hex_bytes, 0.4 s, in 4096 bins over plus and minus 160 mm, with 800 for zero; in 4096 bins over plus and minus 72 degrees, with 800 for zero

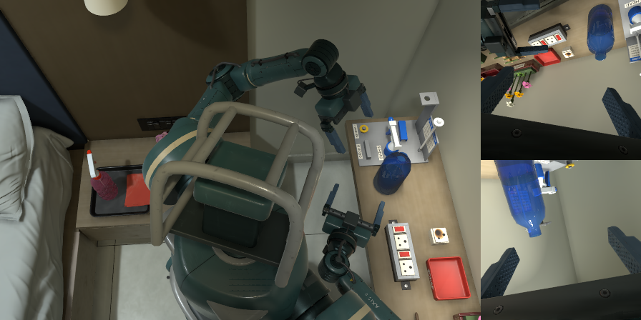R 265 1135 441, 41 20 89, -91 0 41, 110. L 233 958 541, 45 82 -35, 62 0 79, 110. Base. Camera 2110, -3 90 44, 100 3 0

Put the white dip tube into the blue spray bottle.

8008008008008008000008008008008008008000009E08076D2
